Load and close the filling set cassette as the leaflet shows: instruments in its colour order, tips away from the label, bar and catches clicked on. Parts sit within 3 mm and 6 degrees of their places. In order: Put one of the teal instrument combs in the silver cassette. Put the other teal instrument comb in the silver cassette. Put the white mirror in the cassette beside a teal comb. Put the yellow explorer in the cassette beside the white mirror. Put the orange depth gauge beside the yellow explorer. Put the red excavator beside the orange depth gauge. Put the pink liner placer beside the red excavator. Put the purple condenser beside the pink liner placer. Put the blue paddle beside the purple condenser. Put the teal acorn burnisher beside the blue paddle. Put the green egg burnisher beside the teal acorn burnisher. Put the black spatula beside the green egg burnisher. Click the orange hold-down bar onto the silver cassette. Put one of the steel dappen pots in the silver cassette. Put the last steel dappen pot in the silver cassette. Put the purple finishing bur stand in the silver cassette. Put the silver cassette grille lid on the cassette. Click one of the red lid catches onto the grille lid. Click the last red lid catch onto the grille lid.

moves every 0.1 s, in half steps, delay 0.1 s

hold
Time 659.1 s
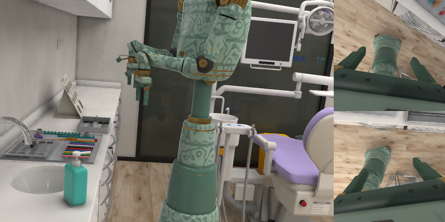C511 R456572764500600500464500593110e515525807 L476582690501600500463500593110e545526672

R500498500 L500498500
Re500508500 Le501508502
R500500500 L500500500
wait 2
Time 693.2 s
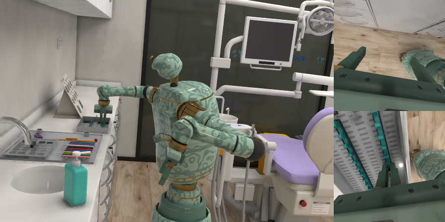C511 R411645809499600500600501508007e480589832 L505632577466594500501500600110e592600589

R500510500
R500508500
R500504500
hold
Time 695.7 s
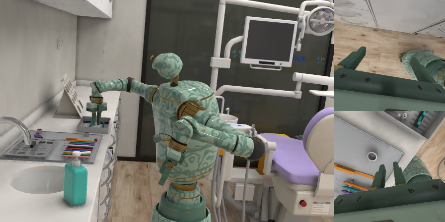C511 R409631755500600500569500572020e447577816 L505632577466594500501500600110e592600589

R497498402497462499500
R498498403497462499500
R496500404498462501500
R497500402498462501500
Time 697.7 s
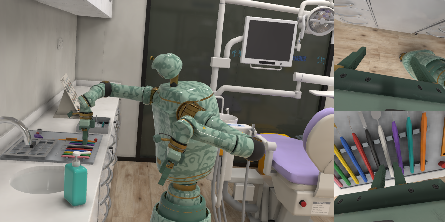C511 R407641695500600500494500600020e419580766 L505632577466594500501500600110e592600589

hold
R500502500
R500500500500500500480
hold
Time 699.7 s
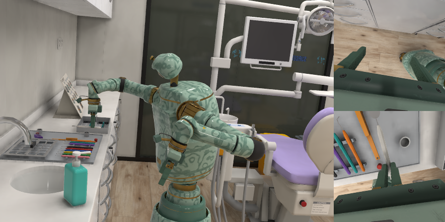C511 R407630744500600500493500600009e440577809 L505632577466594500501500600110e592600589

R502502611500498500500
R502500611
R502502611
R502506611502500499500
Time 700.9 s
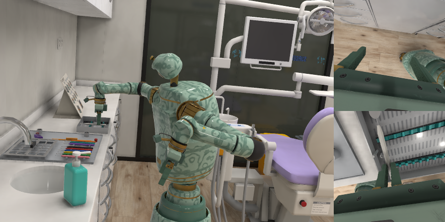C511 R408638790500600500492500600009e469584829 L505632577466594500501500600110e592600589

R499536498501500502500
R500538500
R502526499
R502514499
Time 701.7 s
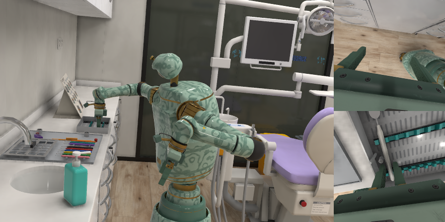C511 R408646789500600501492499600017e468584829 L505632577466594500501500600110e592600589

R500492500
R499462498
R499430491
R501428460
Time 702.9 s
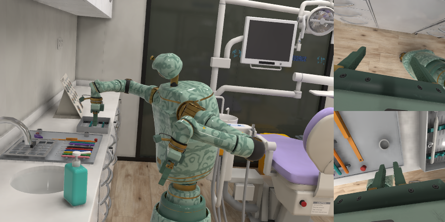C511 R408631752499600501492499600020e444579814 L505632577466594500501500600110e592600589

R503500389e435486420
R502498387
R501500385
R499498386
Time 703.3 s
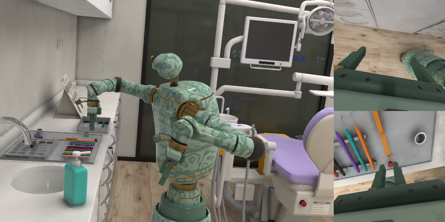C511 R408631728500600500493500600020e430576797 L505632577466594500501500600110e592600589

R500498388
R502498387
R502500387
R500500388
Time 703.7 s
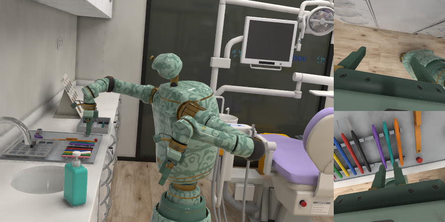C511 R409631704500600500493500600020e421573775 L505632577466594500501500600110e592600589

R499500386
R499500386
R501502392
R501516416
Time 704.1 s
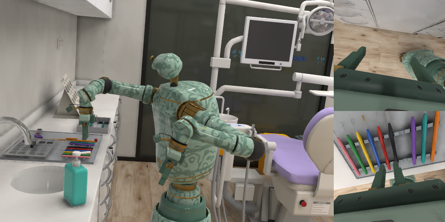C511 R409631680500600501493499600020e419573751 L505632577466594500501500600110e592600589

R499530444
R498524473498502501500
hold
R498500501
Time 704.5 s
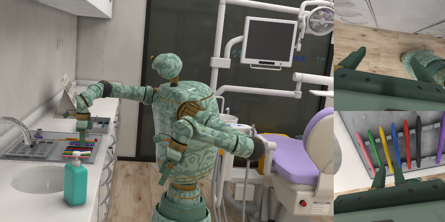C511 R409635667500600500493500600020e421576738 L505632577466594500501500600110e592600589

hold
hold
hold
R501520502
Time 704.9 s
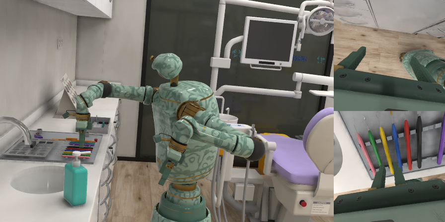C511 R409635667500600500494500600020e420576738 L505632577466594500501500600110e592600589

R501538502
R501542502
R500532500
R503518501
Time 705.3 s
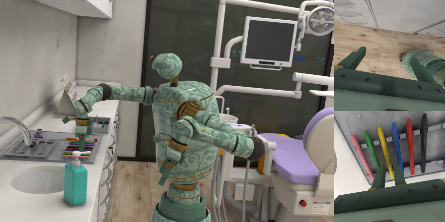C511 R409643667500600500494500600020e420580738 L505632577466594500501500600110e592600589

R501506502
hold
R500500500
R502500499500498500480
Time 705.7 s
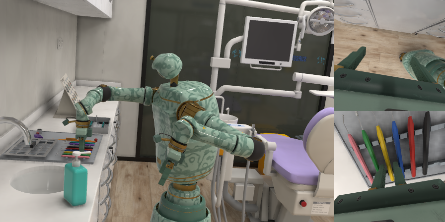C511 R409644667500600500494500600020e420581738 L505632577466594500501500600110e592600589

hold
R501498502500500500500
hold
R500492500
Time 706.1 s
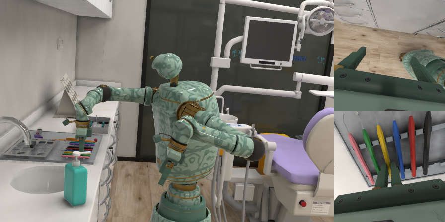C511 R409644667500600500493500600009e420581738 L505632577466594500501500600110e592600589

R499464503
R500434512
R500432542e495464545
R501450576
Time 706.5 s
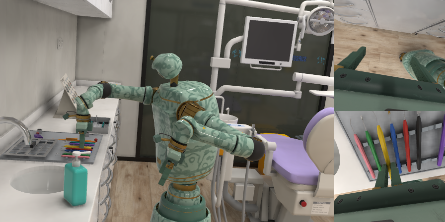C511 R409635669500600500493500600009e420577740 L505632577466594500501500600110e592600589

R499474599
R499490608
R499498610
R500500612
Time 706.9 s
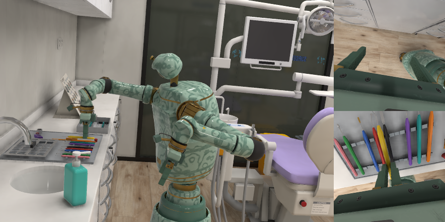C511 R409630689499600499493501600009e419573758 L505632577466594500501500600110e592600589

R500500612
R500500612
R500500612
R500502612502498499500
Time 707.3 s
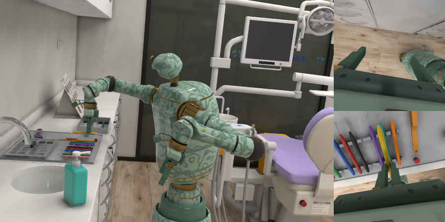C511 R408630712499600499493501600009e423573781 L505632577466594500501500600110e592600589

R499502610
R499500610
R499500610
R499500610
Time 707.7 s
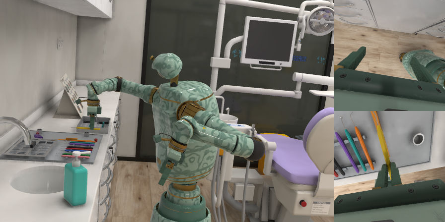C511 R408630735499600499492501600009e433576801 L505632577466594500501500600110e592600589

R500500612
R499500610
R499500610
R500500612
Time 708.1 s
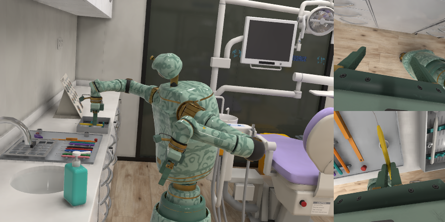C511 R408630758500600499492501600009e447579816 L505632577466594500501500600110e592600589

R500500612
R499502610
R498506609
R499516603
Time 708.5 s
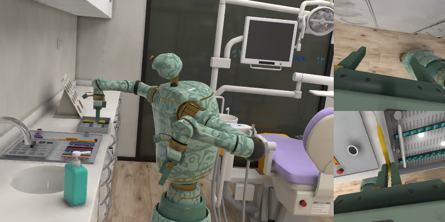C511 R408631781500600500492500600009e462582826 L505632577466594500501500600110e592600589

R499532573
R500542539500498500500
R501532513
hold
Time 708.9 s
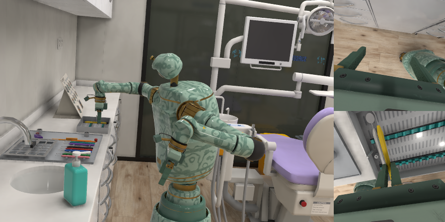C511 R408638794500600500492500600009e470584829 L505632577466594500501500600110e592600589

R500500500
hold
R500502500
R500516500
R500530500501502502500
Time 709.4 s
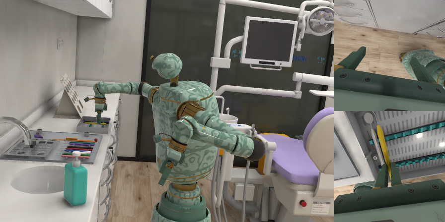C511 R407638794500600500492500600009e471584830 L505632577466594500501500600110e592600589

R500530500
R500520500
R503512501
R503504501500500500510
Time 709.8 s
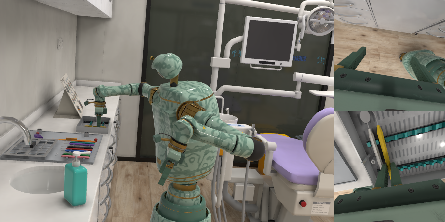C511 R407644794499600500492500600009e471584830 L505632577466594500501500600110e592600589

R500500500500500500504
hold
hold
R502492499
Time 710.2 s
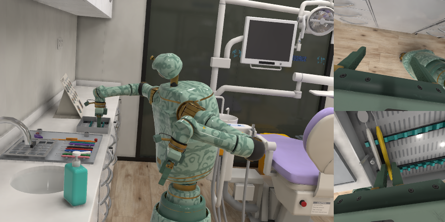C511 R407645794499600500492500600013e471584830 L505632577466594500501500600110e592600589

R501460497
R499430487
R499430452
R498452415502500499506
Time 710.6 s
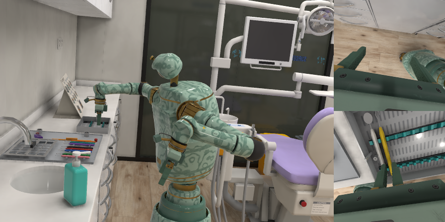C511 R407637793499600500493500600013e470584829 L505632577466594500501500600110e592600589

R499476393
R499494386
R498500384e426486458
R498500384e425482449
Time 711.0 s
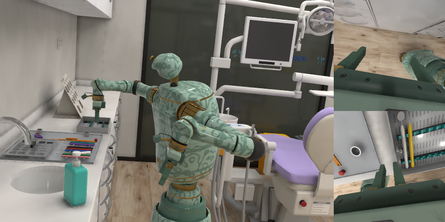C511 R407631773499600501493499600019e458582824 L505632577466594500501500600110e592600589

R497498383e422482440
R500500383497500499500
R497500383
R497498383
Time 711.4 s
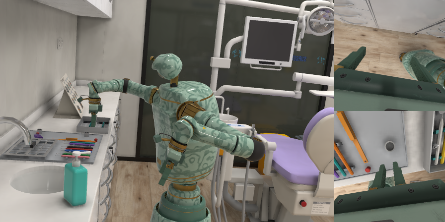C511 R406631748500600501493499600019e441579811 L505632577466594500501500600110e592600589

R500500383
R498502389
R497516410
R499530440498502501500
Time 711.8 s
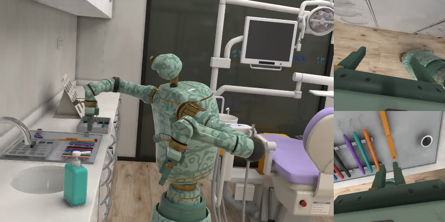C511 R406631724500600501493499600019e428576793 L505632577466594500501500600110e592600589

R500524472
R499510491
hold
hold
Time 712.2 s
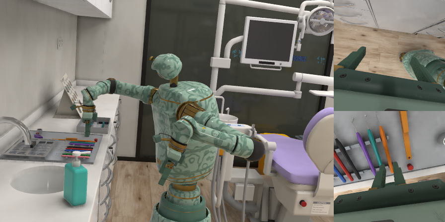C511 R406636716500600500494500600019e424577786 L505632577466594500501500600110e592600589

R499520503
R498538504
R498542501
R500532500
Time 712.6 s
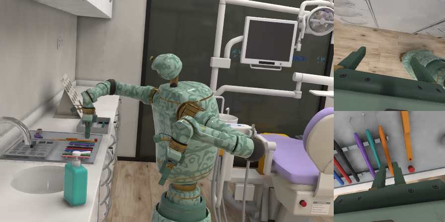C511 R405640716500600500494500600019e424580786 L505632577466594500501500600110e592600589

R500518500500500500500
R501508502
hold
hold
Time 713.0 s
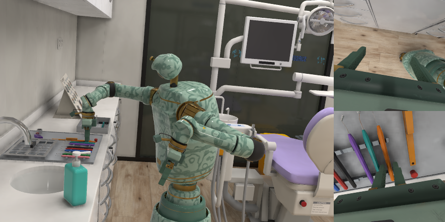C511 R405644716500600500494500600019e424582785 L505632577466594500501500600110e592600589

R500498500500500500481
hold
hold
hold
